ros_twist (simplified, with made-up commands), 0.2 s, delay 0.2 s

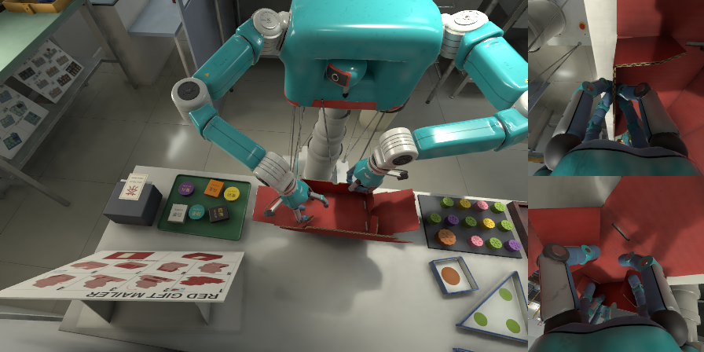R 486 -113 33, 1 49 -87, -100 3 1, 57, tips 0 -35 118, 13 0 123, 0 36 127, -56 0 123. L 415 25 52, -4 -21 -98, 71 68 -17, 1, tips 0 5 121, 9 0 122, 0 -10 122, -5 0 123. Base. Camera 815 -180 732, -52 -9 -85, -11 99 -4

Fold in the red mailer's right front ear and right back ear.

right_twist: {linear: {x: 0.003, y: -0.103, z: 0.007}, angular: {x: 0.53, y: -0.02, z: 0.00}}
right_gripper: {position: 0.073}
right_thumb: {thumb_x: 0.000, thumb_y: -0.044, thumb_z: 0.015}
right_index: {index_x: 0.000, index_y: 0.000, index_z: 0.000}
right_middle: {middle_x: 0.000, middle_y: 0.000, middle_z: 0.000}
right_ring: {ring_x: 0.000, ring_y: 0.000, ring_z: 0.000}
left_twist: {linear: {x: 0.000, y: 0.000, z: 0.000}, angular: {x: 0.00, y: 0.00, z: 0.00}}
left_gripper: {position: 0.000}
left_thumb: {thumb_x: 0.000, thumb_y: 0.000, thumb_z: 0.000}
left_index: {index_x: 0.000, index_y: 0.000, index_z: 0.000}
left_middle: {middle_x: -0.005, middle_y: 0.000, middle_z: 0.000}
left_ring: {ring_x: 0.000, ring_y: 0.000, ring_z: 0.000}
cmd_vel: {linear: {x: 0.000, y: 0.000}, angular: {z: 0.00}}
